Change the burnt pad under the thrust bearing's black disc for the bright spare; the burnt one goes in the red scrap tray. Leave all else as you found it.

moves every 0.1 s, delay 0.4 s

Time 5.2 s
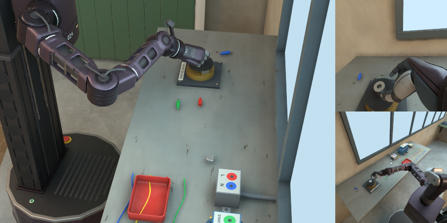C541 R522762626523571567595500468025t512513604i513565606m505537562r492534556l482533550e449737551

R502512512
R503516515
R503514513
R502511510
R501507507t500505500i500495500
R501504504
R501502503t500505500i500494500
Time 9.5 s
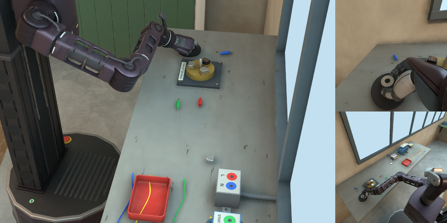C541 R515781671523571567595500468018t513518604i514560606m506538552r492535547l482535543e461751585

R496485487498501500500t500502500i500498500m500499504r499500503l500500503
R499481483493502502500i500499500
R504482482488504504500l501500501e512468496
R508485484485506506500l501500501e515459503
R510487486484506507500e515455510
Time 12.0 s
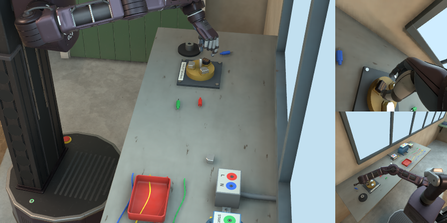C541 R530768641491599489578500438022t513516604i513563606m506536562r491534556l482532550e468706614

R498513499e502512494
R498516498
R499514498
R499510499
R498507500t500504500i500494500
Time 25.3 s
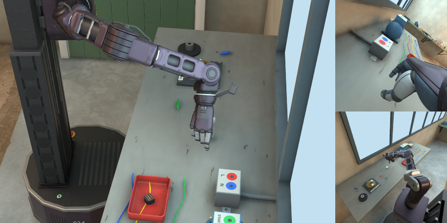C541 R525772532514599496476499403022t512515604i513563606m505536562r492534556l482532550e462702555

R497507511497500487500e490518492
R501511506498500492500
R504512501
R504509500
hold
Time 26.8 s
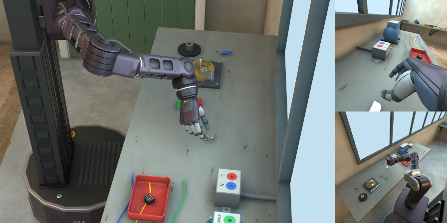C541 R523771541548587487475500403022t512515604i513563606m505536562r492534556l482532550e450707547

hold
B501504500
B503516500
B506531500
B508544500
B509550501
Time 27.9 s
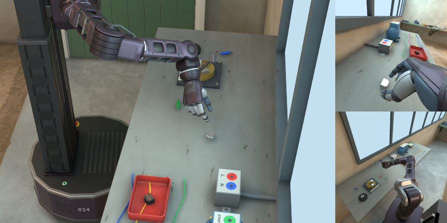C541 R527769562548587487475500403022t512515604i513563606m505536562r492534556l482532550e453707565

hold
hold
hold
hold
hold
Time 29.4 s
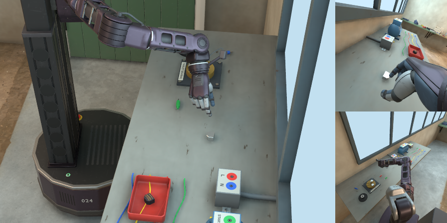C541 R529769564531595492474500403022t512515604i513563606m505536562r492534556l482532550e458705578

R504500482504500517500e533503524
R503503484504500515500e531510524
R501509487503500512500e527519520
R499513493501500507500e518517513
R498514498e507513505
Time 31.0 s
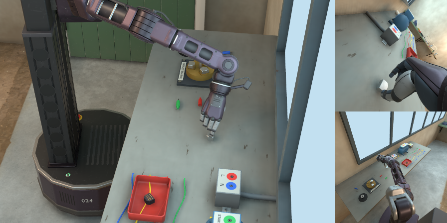C541 R530778550487599504474500403022t512515604i513563606m505536562r492534556l482532550e480712594

R498502500i500493499
Rt500504500i500493499
Rt500504500i500494500
Rt501500500i500499500
Rt501508498i501493498m500500499r500500499
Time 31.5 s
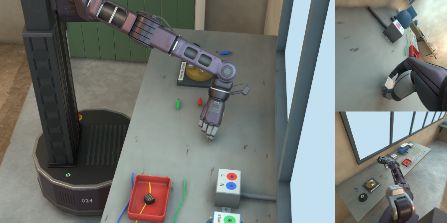C541 R529783550487599504474500403016t512519604i513559606m505536562r492534556l482532550e480716593

Rt502515496i503486495m500500497r500500497l500500498
R499492503500499500500t501519494i503482493l501500498
R501480505500498500500m500500497
R505473515500494501500t501520494i502482493m500500497r500500498l501501498
R511477530501487502500i503482494r500500498
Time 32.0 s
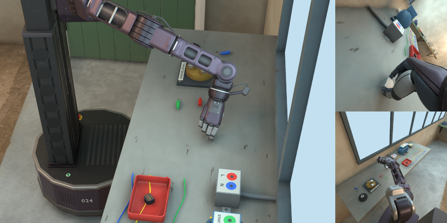C541 R529783550487599504474500403013t513521604i513555605m505536562r492534555l482532550e480716593

R514484543501482502500m500500497r500500498l500500498e499477503
R514489548500481502500
R511491550500481502500t502519494m500500497r500500498l500500498
R509491552500480503500
R507491555500480503500
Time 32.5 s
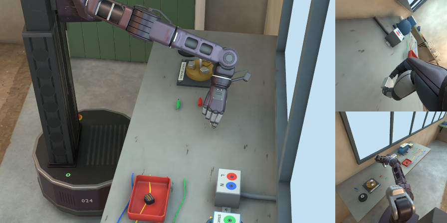C541 R532775558484599502486500401011t512522604i513554605m505537557r492534551l483533546e478710592

R505492556500480502500t503519494m500501498r500501498l500501499e506483512
R504492559500480502500e507482515
R502491559500480502500e509484517
R500491559499481503500e509486518
R499492559499481503500t503518494r499501499l500501499e510485522
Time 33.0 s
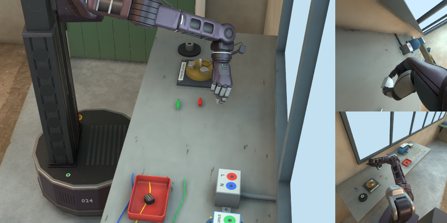C541 R537770584481598496520500402011t512522604i514555605m505537554r492534549l482533544e479701595

R496492560499481502500e510480528
R492492560499480502500e508478529
R488491558499481502500e507481527
R485492557499481502500e505479531
R484500547499484502500e505485529
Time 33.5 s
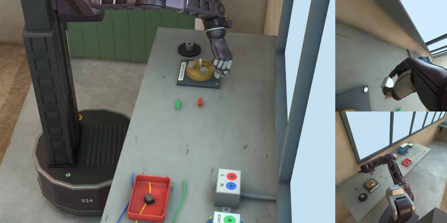C541 R538767613480597487553500415012t513522604i514555605m505538553r492535548l482535543e484692605

R485513530499489502500e507498519
R489522514500494501500e508508508
R493522502
R496515499
R498507499
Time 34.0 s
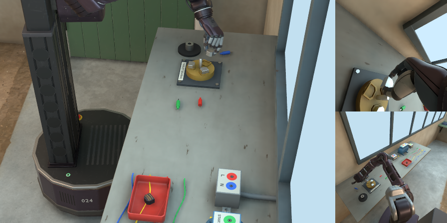C541 R532765639482596478576500435012t513522604i514555605m505538553r491536547l482535543e487682620

hold
hold
hold
R499501500498502501500t503518495
R500503500497503502500
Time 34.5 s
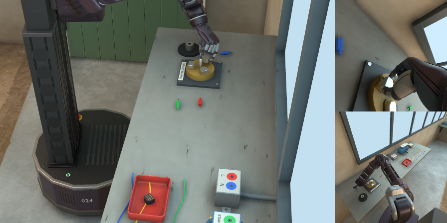C541 R530773641482596478578500438012t513522604i514555605m505538553r491536547l482535543e490686622

R500504501497503502500
R500504501
R499503502501500499500
R500502502503500498500
R499501500507500494500
R497502498511500490500
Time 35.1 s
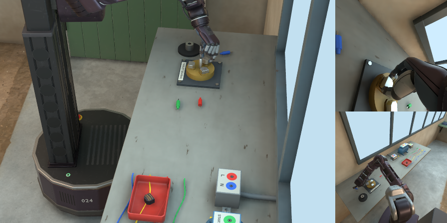C541 R530774640479595476576500435012t514522604i514555605m505538553r491536547l482535543e491687624

R496502498509500492500
hold
hold
Rt502514496i501486495
Rt501505499i500495499
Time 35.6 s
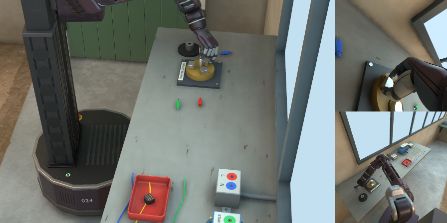C541 R529776640488598486576500435012t513522604i514555605m505538553r491536547l482535543e490688619

Rt500499500i500501500
Rt500497500i501503500
R499500501500500500500t500495500i501504500
R500500501
Ri500503500
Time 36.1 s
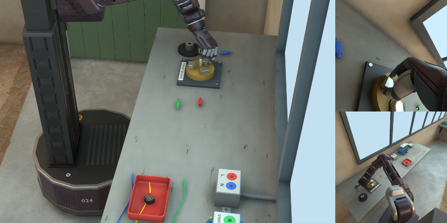C541 R529776640490599488576500435013t513521604i513555605m505538553r491536547l482535543e489688617

Rt500499500m500499503r500500501l500499502
R499497501i499501500m500499506r501497503l500499503
R500487502t500501500i499501500m500498506r500498505l501498503
R500477505502499499500t500497500i499505500m500500505r500499503l501499504
R496479508506496495500m500500504r500500502l500500503
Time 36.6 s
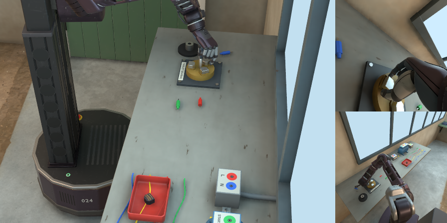C541 R529776640489599488576500435020t513516604i514560605m505538553r491536547l482535543e489688617

R491488510510492492500m500501503r500500502
R488496511513490490500l500500501
R488499511514490490500r500500502l500500501e485514465
R488500512515490491500m500500501r500500502e484524461
R488500511515490492500l500500501e482529461
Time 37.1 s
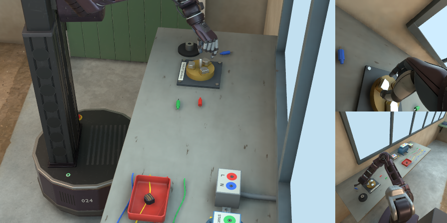C541 R529769642494600493579500438024t513514604i513565605m505536561r492534552l482533548e486684615

R488500511515490492500e480531462
R488500511516491492500r500500501e478532464
R489501511516491493500e477533468
R489501511516490493500e476533473
R489501511516490493500e475531475
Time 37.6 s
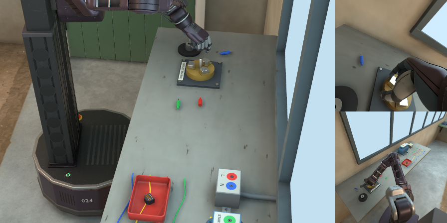C541 R524769649509598518588501453025t513513604i513565605m505537562r492533555l482533549e478691598

R489501511517490494500l501499501e474530478
R489501511517490495500e474527481
R490502512517490496500e476527484
R491506514515491496500
R494510516513493497500e491524496
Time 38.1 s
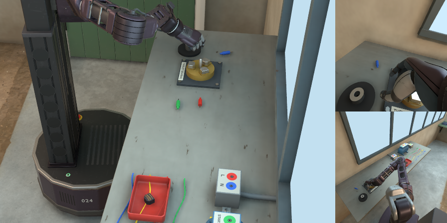C541 R518769655515587546595500469025t513513604i513565605m505537563r492533555l482533549e467707584

R497514516508495499500e498527500
R499514513504498500500e501527503
R500510508e501519503
hold
hold
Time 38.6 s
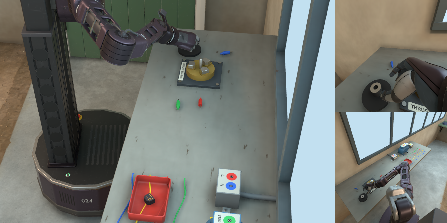C541 R514771662512572569599500484025t513513604i513565605m505537563r492533556l482532550e459720578

hold
R501505507t500501500i500499500e502512503
R502510512t500506499i500494499m500500499r500501499l500500499e504522506
R502513514t500501500i500499500m500500499r500501500e504527508
R502511512m499500500e502526508
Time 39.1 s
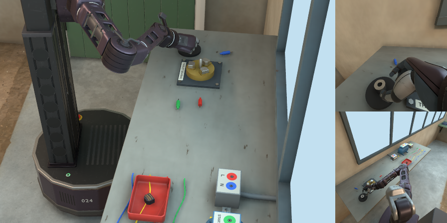C541 R514775665511570570599500484025t513513604i513565605m505537563r492533556l482532550e459728578

R501508510m500500501e500521506
R501506507t500504500i500496500e500513504
R500504505l500500501e500508503
R500502503e499506502
Rt499504500i499496500
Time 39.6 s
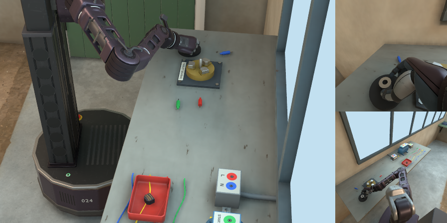C541 R515779670511571570599501484022t513515604i513564605m505536562r492534555l482532550e461737581

R500500501i499496500
Rt500499500i500498500
Rt501509498i502490498m500500499r500500499l500500499
Rt502521494i503480493m500500497r500500497l501500498
Rt503529489i504473488
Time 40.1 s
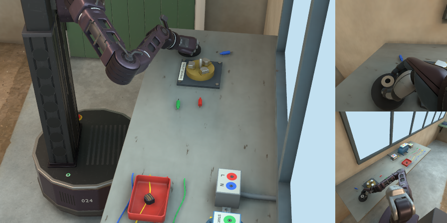C541 R515781671511570570599500484016t513519604i512559605m505536563r492534556l482532550e461742583

R500497501i504474489m500500497l501500498
R500486500t503529489i504473489m500500497r500500498l501500498
R500471499t502521494i502480493r500500498
R501458492t503523492i504478492m500500497r500500498l500500498
R503453482t503520494i503481494r500500498l500500498
R507462466t503523493i501478492m500500497r500500498l500500498
R509475453t504525491i500475490r500500498l500500498
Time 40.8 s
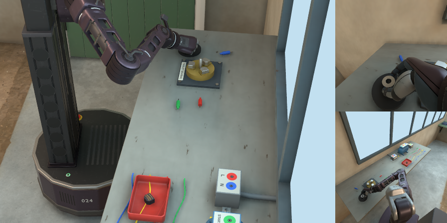C541 R516779671511571570599501484013t513521604i513557605m505537559r492534553l483533548e461741583

R511487445t505528489i503472488m500500498r500500498l500501498
R511492445m500501498
R511494447t508527489r500501498
R510495454t510527490l500501499
R507502469
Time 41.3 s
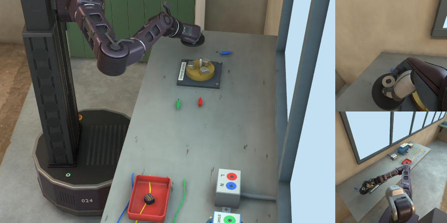C541 R518761658511571570599501484013t512521604i516557605m505537555r492534550l483533545e452727575

R503508485
R501508496t505529489i503474489r499501500l500501500
hold
hold
hold
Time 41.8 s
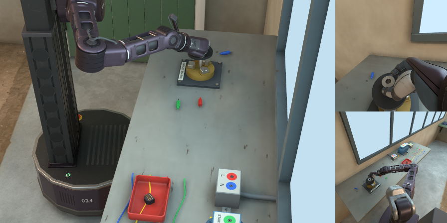C541 R523759634511570570599500484013t514521604i515556605m505538553r492535547l482534543e439721571

R500502502497500500500
R501505503496500500500t500528488
R501507503497500501500
R500509502
R499511501499500500500
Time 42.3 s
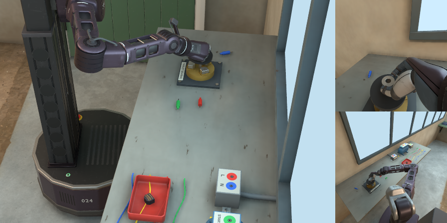C541 R524761633511570570599500484013t517521604i512556605m505538553r491536547l482535543e439722571

R498513501t500527490
R498512501
R499509501
hold
hold
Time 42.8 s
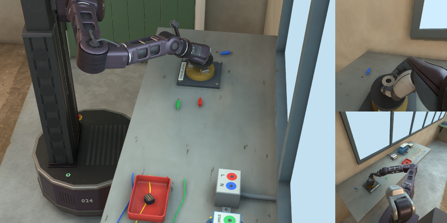C541 R524765633510573567599500484013t516522604i512557605m505538553r491536547l482535543e441723571

Rt501528489
hold
hold
R499501501t500515496i502486496
Rt501500500i500499500
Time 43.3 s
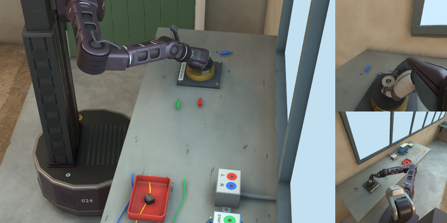C541 R524769633511573567599500485014t514521604i512556605m505538553r491536547l482535543e441724572

Rt500498500i500502500
Rt500496500i500504500
Rt499492500i500508500m500499502r500500501l500500501
Rt499492500i501508500m500500505r500499504l500499503
Rt499496500i501504500m500500506r500499503
